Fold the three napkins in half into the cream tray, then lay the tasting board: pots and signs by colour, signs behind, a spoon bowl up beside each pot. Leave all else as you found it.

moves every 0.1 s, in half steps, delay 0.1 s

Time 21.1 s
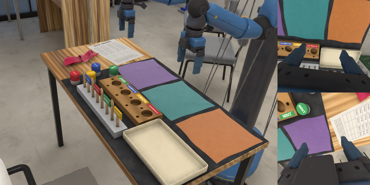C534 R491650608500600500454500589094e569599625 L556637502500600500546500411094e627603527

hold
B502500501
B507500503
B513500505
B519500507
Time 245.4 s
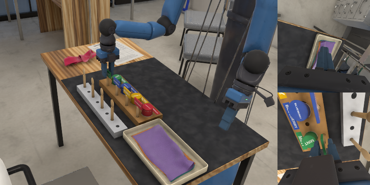C534 R473677547500600500416500446024e540630590 L577655433470591473432459439000e623633517

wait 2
R500496500
R500490500
R500484500
R500478500500500500503
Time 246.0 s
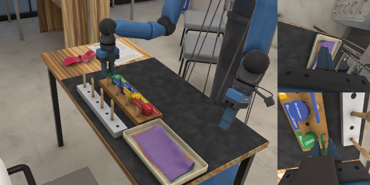C534 R473677547500600500416500446024e540629590 L577655433470591473432459439000e623633517

R500472500
R498470501500500500504
R498474501
R493478501
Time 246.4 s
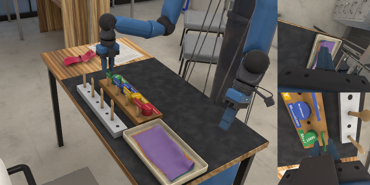C534 R473671547500600500416500446027e539629590 L577655433470591473432459439000e623633517

R473482498
R450486499
R439486500
R436484500
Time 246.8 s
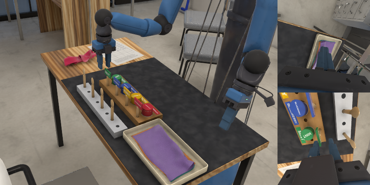C534 R467667547500600500416500446028e534627587 L578655433470591473432459439000e623633517

R439484495
R447488488
R456494484
R462500481
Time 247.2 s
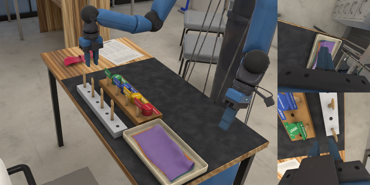C534 R454664546500600500416500446028e522622583 L577655433470591473432459439000e623633517

R472502484
R482502487
R490502490
R495500494
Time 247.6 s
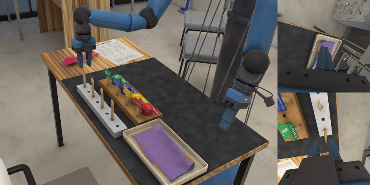C534 R447664542500600500416500446028e517618580 L577655433470591473432459439000e623633517

hold
hold
hold
R500502500
R500506500
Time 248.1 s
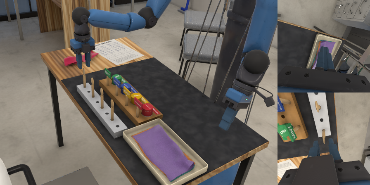C534 R447664541500600500416500446028e516617580 L577655433470591473432459439000e623633517

R500512500
R500516500
R501520502
R501524502500502500500
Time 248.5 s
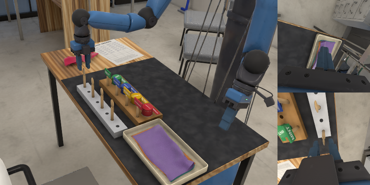C534 R447667541500600500416500446028e516617580 L577655433470591473432459439000e623633517

R500524500
R500522500
R500522500
R500524500
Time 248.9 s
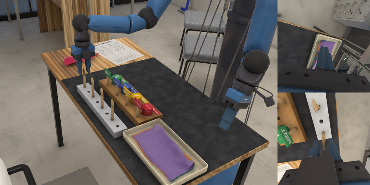C534 R447672541500600500415500447028e517618580 L577655433470591473432459439000e623633517

R500522500
R500522500
R500520500
R500518500
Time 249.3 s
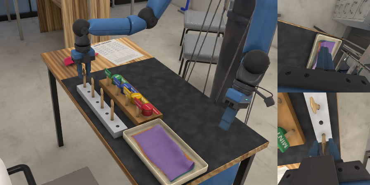C534 R447678541500600500415500447028e517618580 L577655433470591473432459439000e623633517

R500512500
R500508500
hold
hold
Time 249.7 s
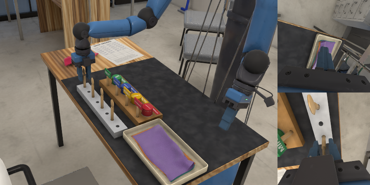C534 R446681541500600500415500447028e517617580 L577655433470591473432459439000e623633517

hold
R501500502500500500495
hold
hold
hold
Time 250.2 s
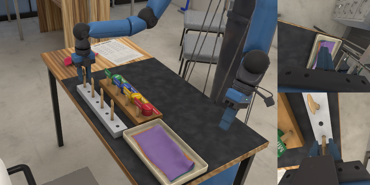C534 R447681541500600500415500447028e517618580 L577655433470591473432459439000e623633517

R500498500500500500495
hold
R500500500500500500495
R500500500
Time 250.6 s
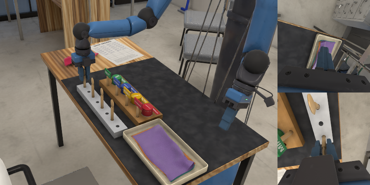C534 R447681541500600500415500447019e517618580 L577655433470591473432459439000e623633517

R500498500500500500496
hold
R500500500500500500497
hold
R500500500500500500497
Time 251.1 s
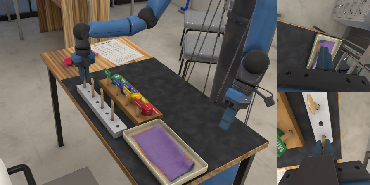C534 R446681541500600500415500447011e517617580 L577655433470591473432459439000e623633517

R500500500500500500497
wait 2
R500498500
R500494500
R500492500
R503490500
R503484500
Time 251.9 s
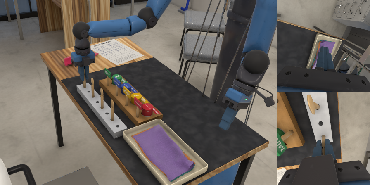C534 R446680541500600500415500447011e516617580 L577655433470591473432459439000e623633517

R500480500
R500480500
R500480500
R501478502502498499500
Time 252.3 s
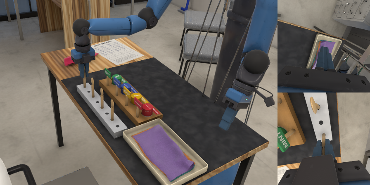C534 R447676541500600500415500447011e517618580 L577655433470591473432459439000e623633517

R505478503
R516478513500500500500
R526480520
R532484523
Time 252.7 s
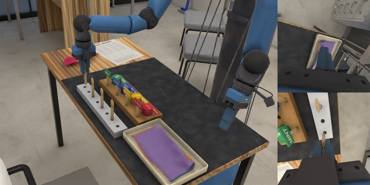C534 R448671543500600500415500447011e518619581 L577655433470591473432460439000e623633517

R535490528
R539494533
R543496535
R546498532
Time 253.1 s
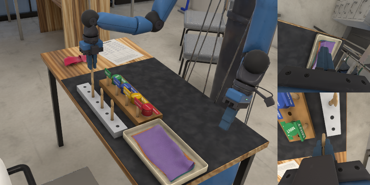C534 R456669549500600500415500447011e526624586 L577655433470591473432459439000e623633517

R548500531
R546500529
R545500528
R541502523
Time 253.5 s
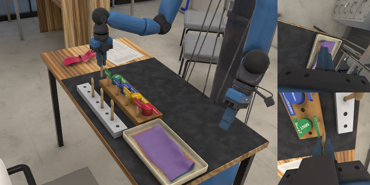C534 R466669556500600500415500447011e536629591 L577655433470591473432459439000e623633517

R539502520
R534506517
R528510513
R517512509
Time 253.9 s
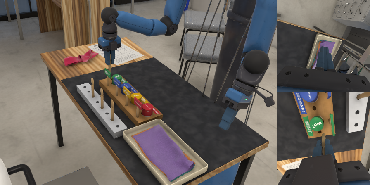C534 R475669561500600500415500447011e544631595 L577655433470591473432459439000e623633517

R509512505
R504512502
R501512502
R500508500
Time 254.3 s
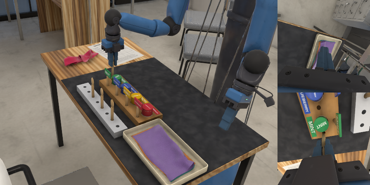C534 R478672562500600500415500447011e547632597 L577655433470591473432459439000e623633517

R500504500
hold
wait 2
R500500500
R500502500
